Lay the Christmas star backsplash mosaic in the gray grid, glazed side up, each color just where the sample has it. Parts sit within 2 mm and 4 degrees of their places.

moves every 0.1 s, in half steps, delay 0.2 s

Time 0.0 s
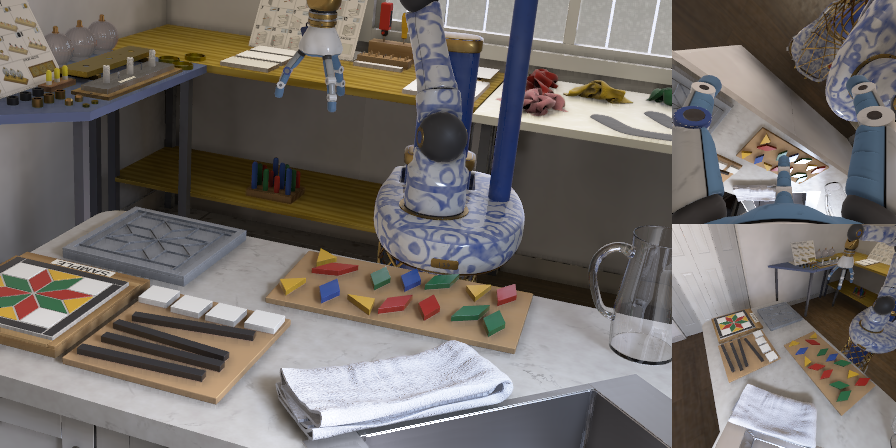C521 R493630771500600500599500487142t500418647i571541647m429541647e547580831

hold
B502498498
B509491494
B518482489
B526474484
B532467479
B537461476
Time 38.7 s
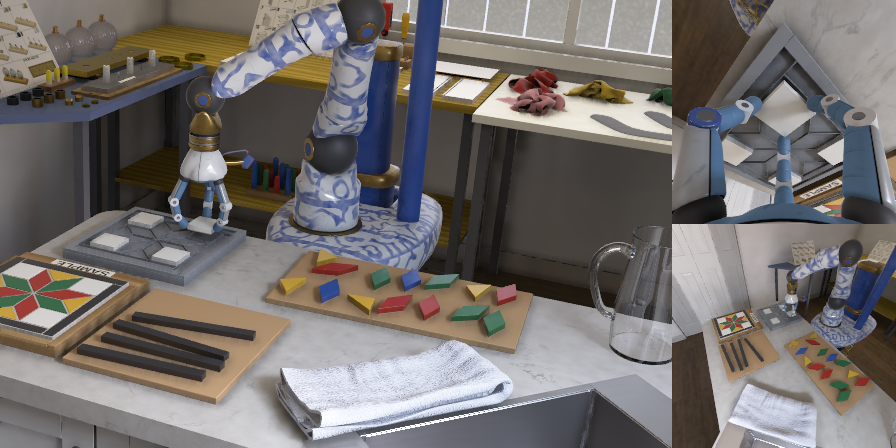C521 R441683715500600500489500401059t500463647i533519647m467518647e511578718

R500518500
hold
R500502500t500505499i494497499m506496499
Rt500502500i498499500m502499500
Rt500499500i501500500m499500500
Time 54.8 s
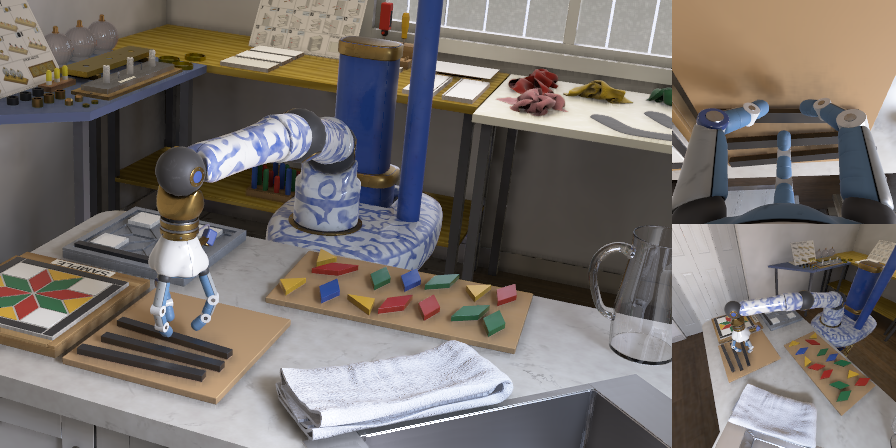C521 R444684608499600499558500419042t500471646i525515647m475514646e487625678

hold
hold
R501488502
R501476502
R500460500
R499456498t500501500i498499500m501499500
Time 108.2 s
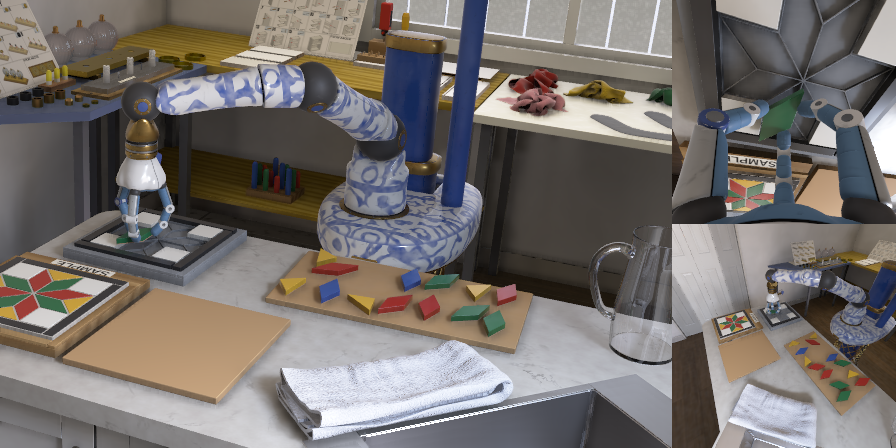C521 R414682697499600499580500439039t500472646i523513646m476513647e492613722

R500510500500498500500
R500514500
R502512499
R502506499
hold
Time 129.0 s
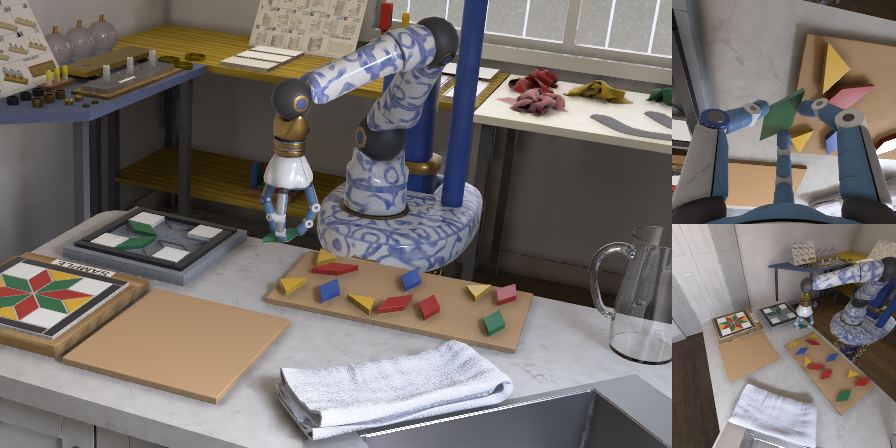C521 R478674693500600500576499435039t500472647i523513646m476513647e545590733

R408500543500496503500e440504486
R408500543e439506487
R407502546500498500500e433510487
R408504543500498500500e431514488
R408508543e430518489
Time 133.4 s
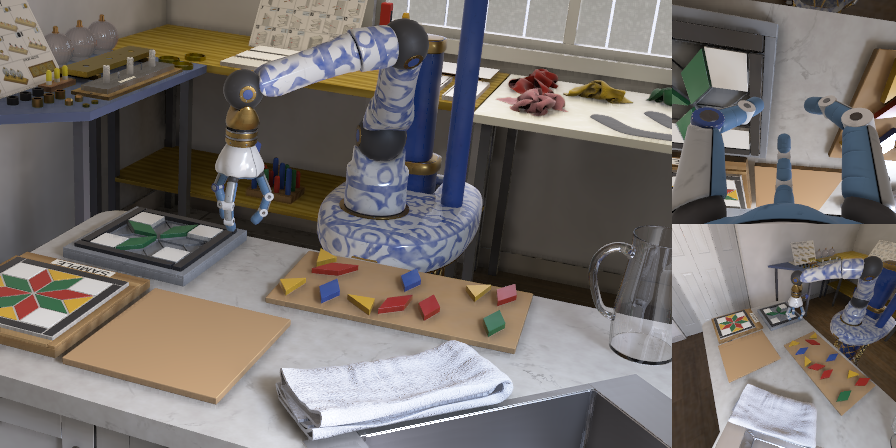C521 R464674698499600500571501430054t500465647i530517647m470518647e537591730

R594500450502512499500e559508507
R597500450502512499500e558510508
R597500450499512498500e556512510
R596500451499512498500e552514508
R594500450499512498500e548518506
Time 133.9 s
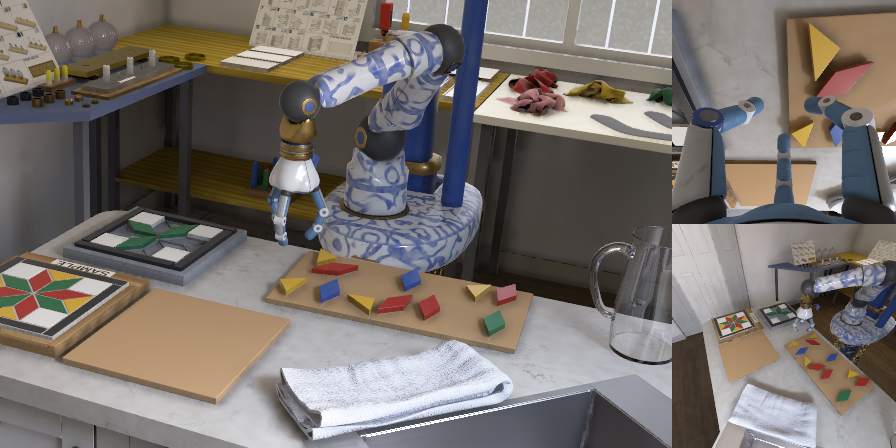C521 R493674682499600500562500421054t500465647i530517647m470518647e555593732

R596500449499512498500e545520503
R597500450499512498500e542522503
R596500451499514498500e538524501
R596500451500514497500e534526500
R596500449500512500500e530526495
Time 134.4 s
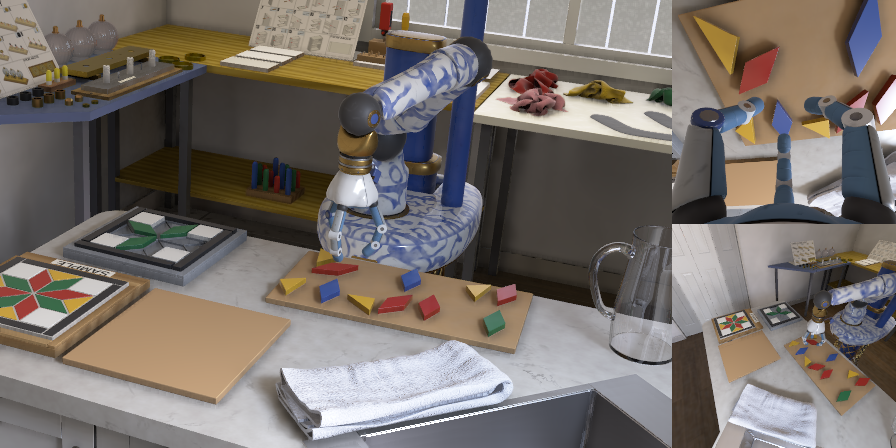C521 R517674669499600499552500415054t500465647i530517647m470518647e567599733

R594500450500512500500e526528493
R594500453499512498500e523530490
R596500451497512497500e518530487
R596502449499512498500e514534483
R594504450499512498500e507536478
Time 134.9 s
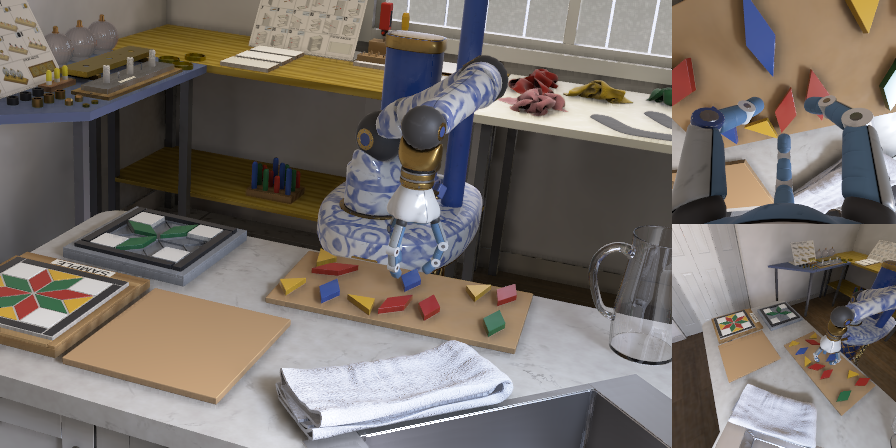C521 R546674654499600499541500409054t500465647i530517647m470518647e575608731

R593506451499512498500e500538473
R593512451499510498500e495546467
R586522452499508498500e490550464
R575534458497506497500e487548461
R546540473e496538477
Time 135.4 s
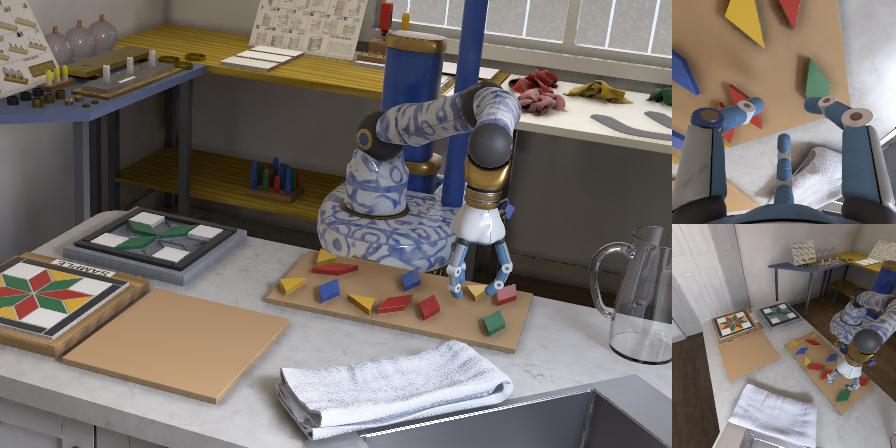C521 R571678640498600500532500405054t500465647i530517647m470518647e575620723

R515538490
R500522497
R499506498
R499500498
hold
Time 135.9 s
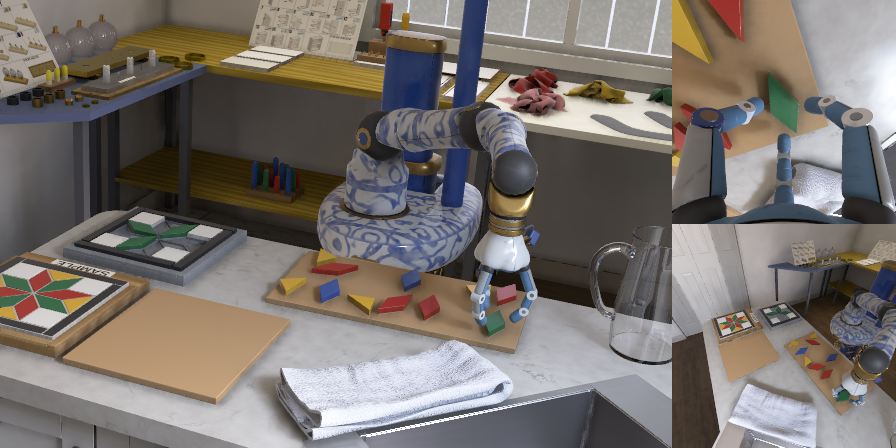C521 R576684638500600499531499405054t500465647i530517647m470518647e575626720

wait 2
R499506498
R499512498502500499500
R497514500
R497512500
R500508500
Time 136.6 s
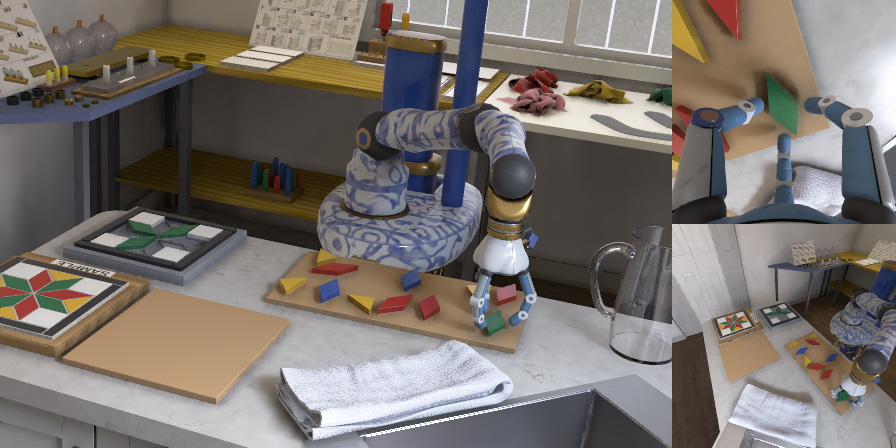C521 R575687637500600499531499405054t500465647i530517647m470518647e574627719

hold
hold
Rt500504500i498499500m503498500
Rt500506500i496498500m505497500
Rt500506500
Rt500506500i496498500m505497500
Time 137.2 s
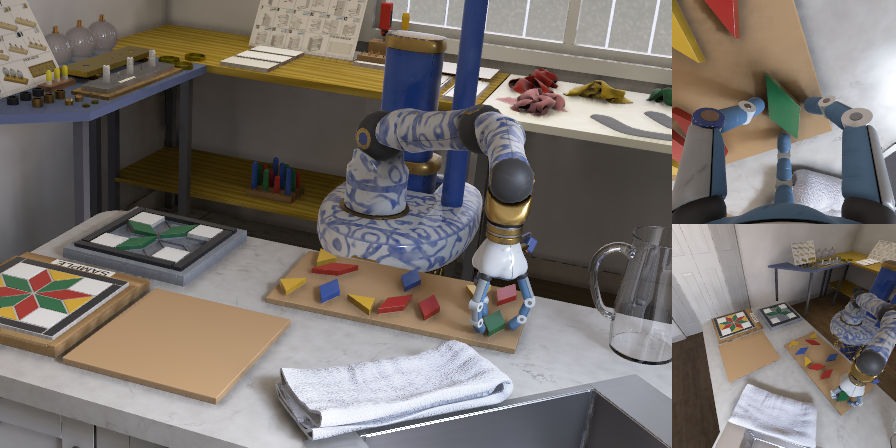C521 R575688637500600499531499405049t500468647i529517647m472516647e575627719

Rt500506500i496497500m505497500
Rt500506500i496497500m505497500
Rt500500499i500499500m505497500
Rt500504499i497498499m503498499
Rt500507497i492495497m507496497
Ri492496497m505497497
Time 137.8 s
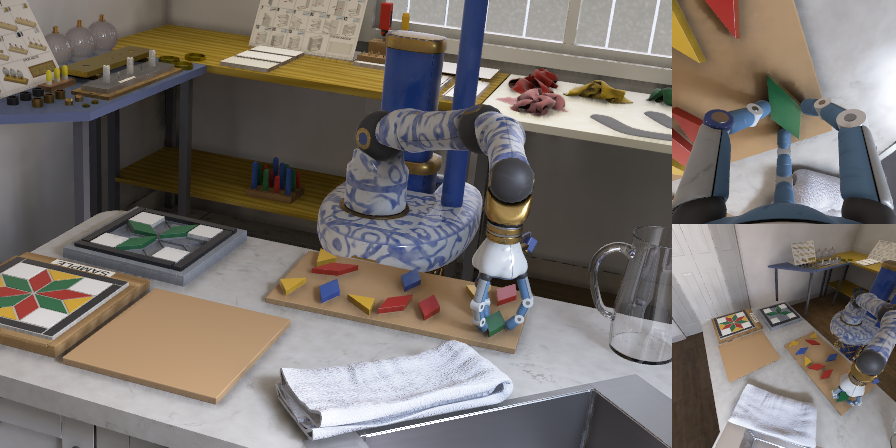C521 R575687637500600499531499405040t500473647i527515647m478513648e574627719

Rt500505498i494496498m504498498
hold
hold
R500480500i494495498
R494460502500502500500
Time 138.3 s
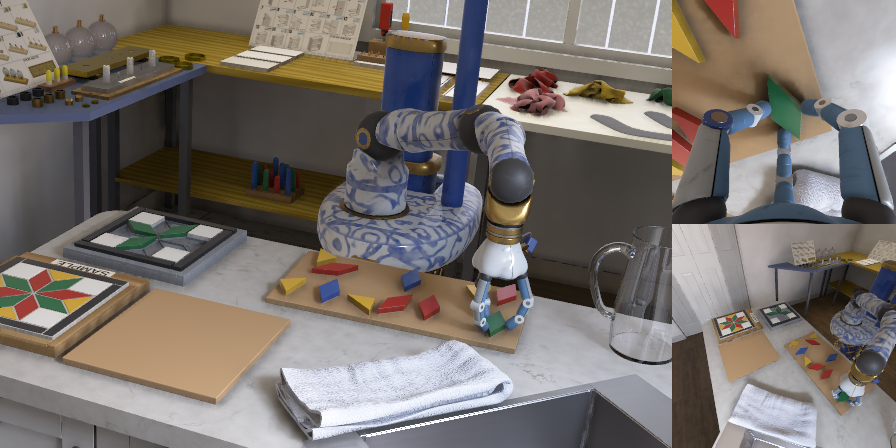C521 R575687637500600499531499405038t500475647i526516647m479513647e575627719

R471448512500508500500
R446446520500514500500t500505498
R426458530500522500500t500506498i493494497m505497498e505460524
R414476535501532502500i492494497e508468525
R410486536501538502500e504472520
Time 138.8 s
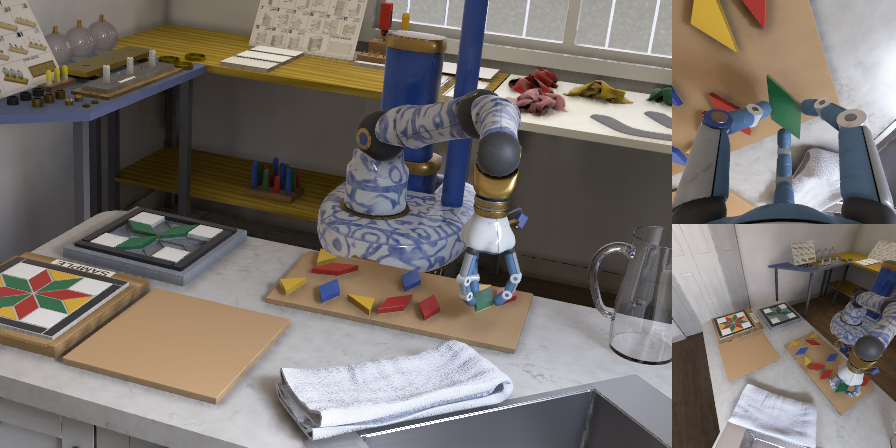C521 R562675643501600499518499402037t500475647i526515647m479513646e574618723

R410492536501538502500i493494497e499476514
R411496535501538502500m505497498e496480511
R412498536501538502500e494486505
R410498536501538502500e491490502
R411498535501538502500
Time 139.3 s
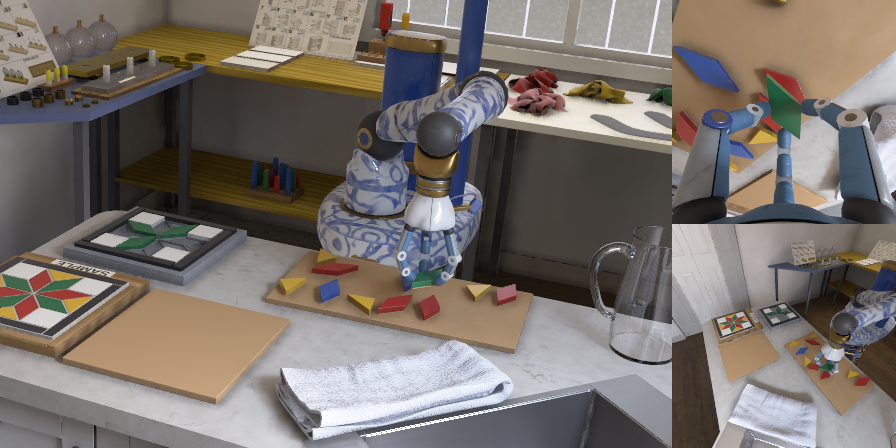C521 R540674652500600499485499401037t500475647i526515647m479512646e574612727

R411500535501538502500
R410500536500538503500
R411500535498538501500e480498489
R410498536500538500500e476502484
R412500536501536502500e470500481
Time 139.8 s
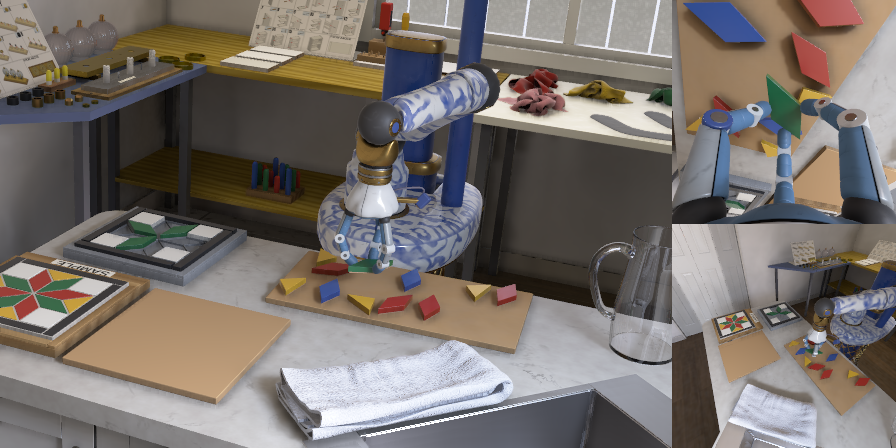C521 R516674662500600499450499413037t500475647i526515647m479512646e568609725

R412498536501536502500e467500481
R414498535500538500500e463502479
R411500535500538500500e458504479
R410500536501538502500e453504477
R411498535501538502500e452506478
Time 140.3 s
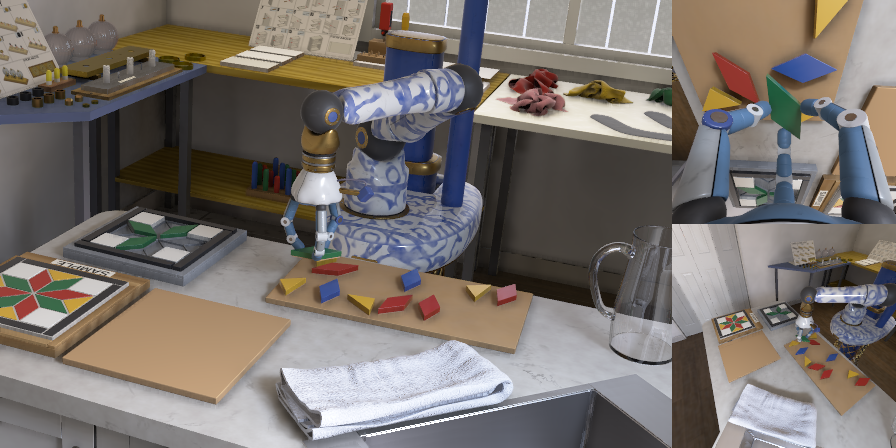C521 R489674674500600499421499439037t500475647i526515647m479512646e558609720

R413498534500536500500m504498498e449508478
R411500535500536500500
R410500536500538503500
R412500536500538503500
R414500535500538500500e433514484
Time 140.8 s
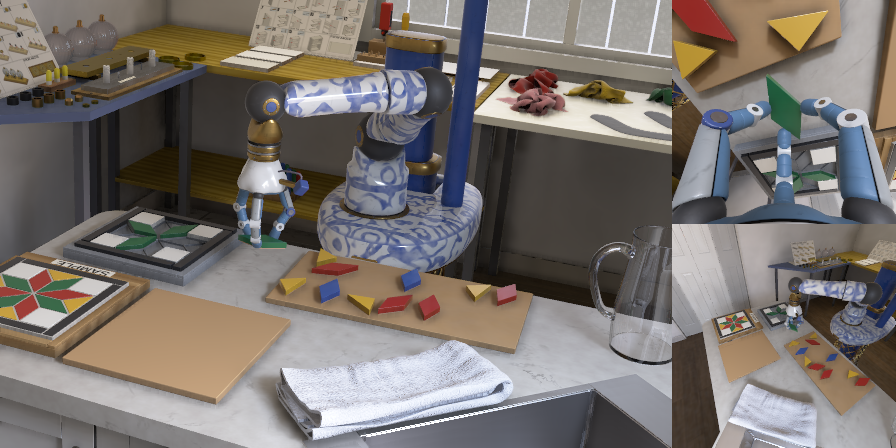C521 R467674683500600499405499468037t500475647i526515647m479513646e542611714

R411502535500538500500e429518485
R410504536498538501500e427518489
R411506538498536501500e425518493
R411514538500528500500e422518499
R417522532501518502500e426520501
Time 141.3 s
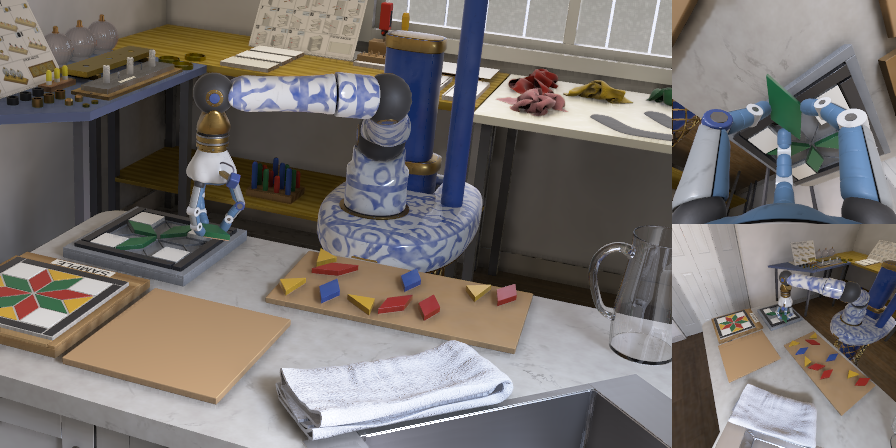C521 R442675693500600499400500503037t500475647i526515647m479513646e522615711

R445530522500510503500e455520500
R475534511e480518496
R494522502
hold
Ri492494497m503498499
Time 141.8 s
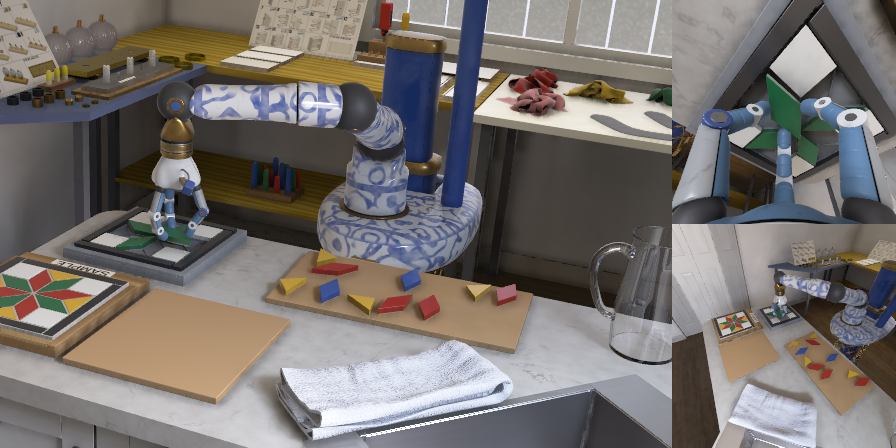C521 R430682699499600500401499512037t500475647i526515647m479513646e511620711

hold
hold
R501504502
R501508502499502498500
R503510500
R501512502
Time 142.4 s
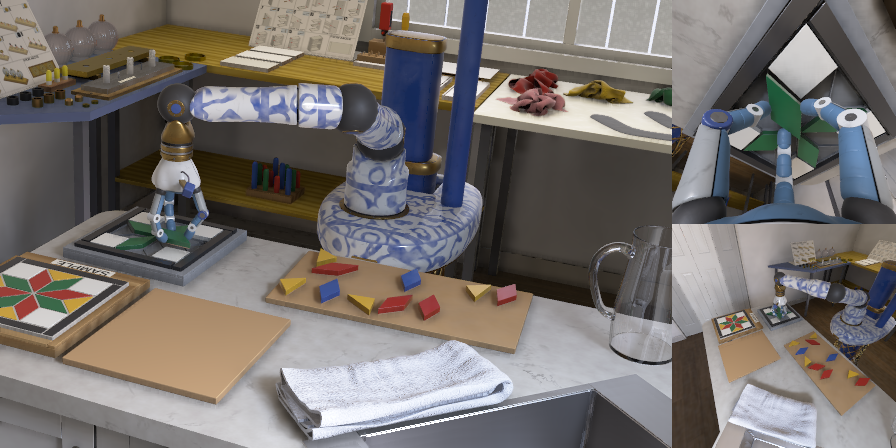C521 R430683699499600499401499513037t500475647i526515647m479513646e511620711

hold
R500502500
hold
hold
Rt500503499i496497499m502499500
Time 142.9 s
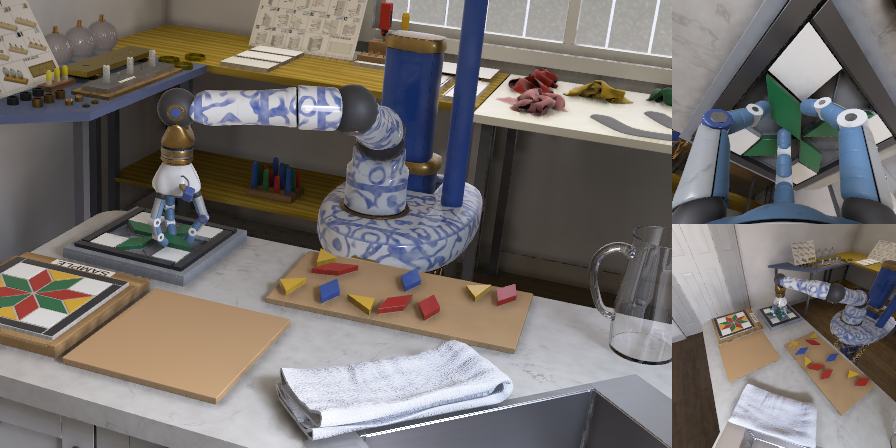C521 R430684699499600499401499513037t500475647i526515646m479513646e511620711

Rt500501500i500500501m501500500
Rt500499500i501500500m499500500
Rt500498500i502501500m499501500
Rt500498500i502501500m498501500
Rt500497499i503502500m497502499
Rt500492500i507504501m494504500
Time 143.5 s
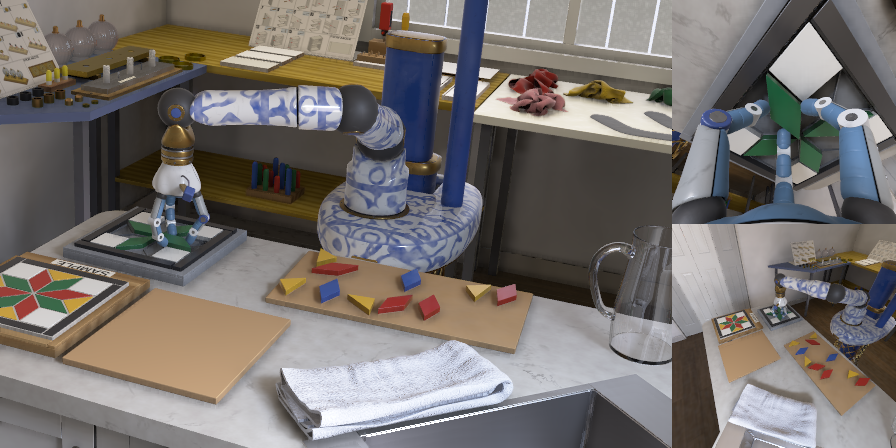C521 R430685699499600499401499513041t500472647i526516646m477513647e511620711

Rt500493499i509505500m494504500
Rt500496500i509505501
Rt500499500i502501500
Ri497498500
Ri495497500
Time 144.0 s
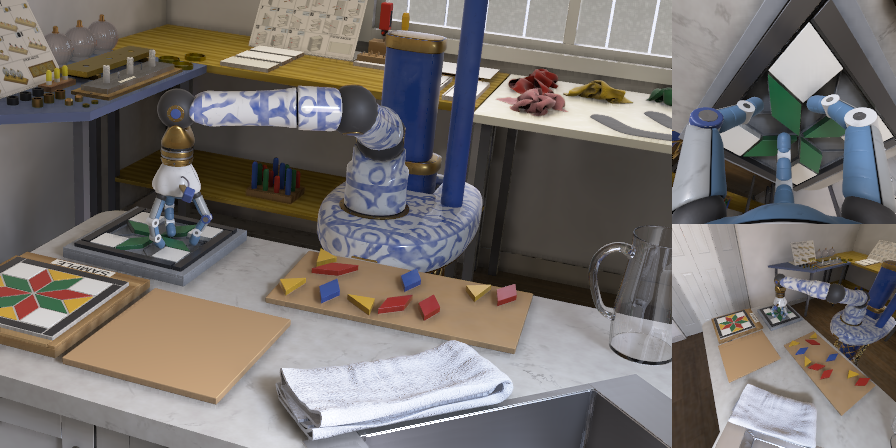C521 R430685699499600499401499513057t500465646i535520647m471517646e511621711

Rm499500500
hold
hold
R500484500
R504468499
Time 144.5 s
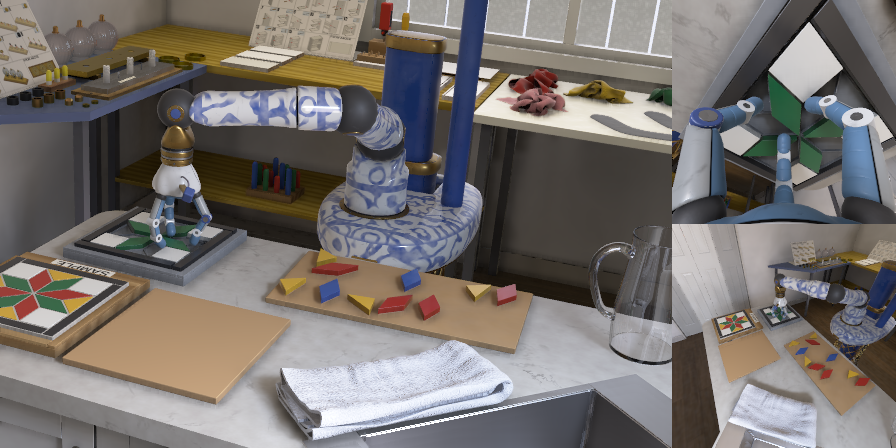C521 R430685699499600499401499513054t500465647i530518647m470517646e511620711

R526460496500494500500
R549460492500486500500e547476502
R566468490501476502500e562478502
R575482488501468502500e571476505
R579490487502464499500e570478508
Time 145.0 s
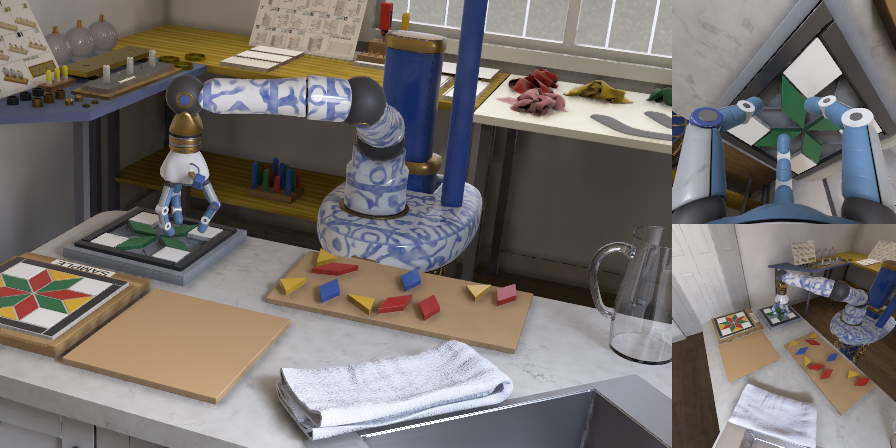C521 R439676697499600499400499503054t500465647i530518647m470517646e520615712

R579492487502464499500e570480511
R579496487502466499500e568482515
R580498486502466499500e568482518
R579498487502464499500e567484522
R577498488502464499500e564484524
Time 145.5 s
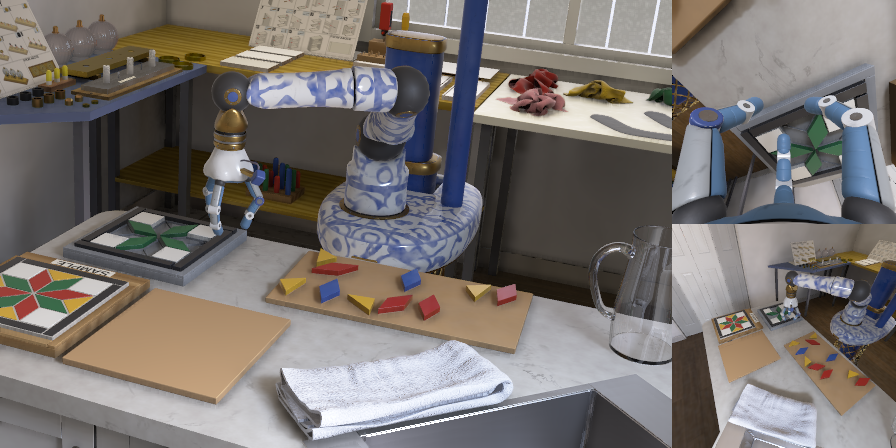C521 R459674694499600499404499473054t500465647i530518647m470517646e541609715

R579500487500464500500e563486527
R580502486500466500500e562488528
R579504487502466499500e556490531
R579504487502464499500e552490532
R580508489502464499500e552492532
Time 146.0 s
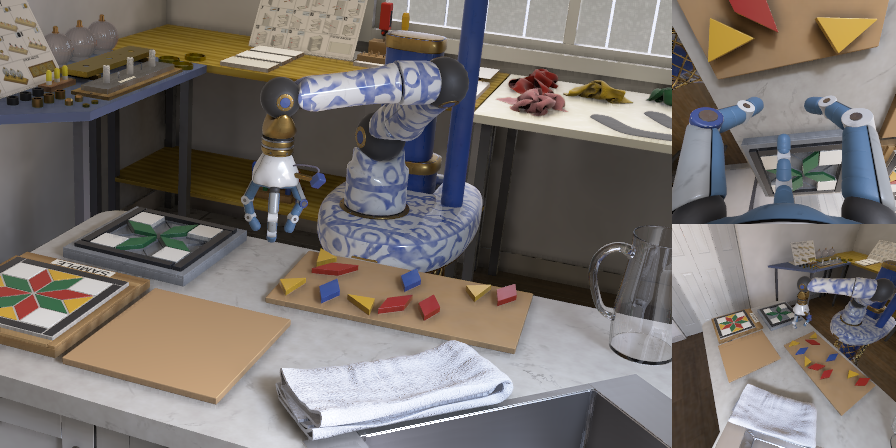C521 R481674690499600499418498442054t500465647i530518647m470517646e558605723

R579512487502466499500e548496530
R573522487502470499500e543502529
R566532490502476499500e538506523
R542538493499486498500e523510509
R516536497499496498500
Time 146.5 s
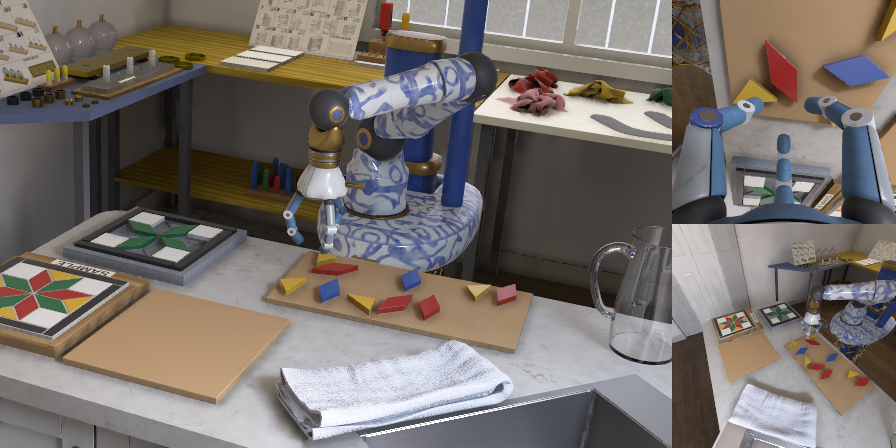C521 R504680686499600500442499418054t500465647i530518647m470517646e571605731

R500522500
hold
hold
R500500500
hold
